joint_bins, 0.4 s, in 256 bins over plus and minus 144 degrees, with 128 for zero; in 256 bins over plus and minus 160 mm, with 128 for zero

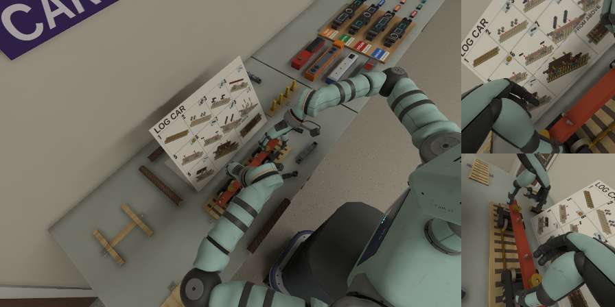R joints 66 63 -54 116 97 -62 37, 468 -98 963, -10 16 -98, 66 75 5, 51, tips 13 7 105, 20 73 105, 5 69 105. L joints 75 45 -62 119 78 -115 121, 493 72 963, 7 1 -100, -100 0 -7, 41, tips 13 -2 105, 12 -76 106, 5 -37 62. Torso joints 235. Base. Camera 269 315 1711, 35 -35 -87, -76 -65 -4

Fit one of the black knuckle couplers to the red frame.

128 124 129 121 149 118 94 98 128 132 128 128 123 128 128 124 128 128 128 128 128 128 128 128 129 128 128 128 128 128 128 128 128 128 128 128 128 128
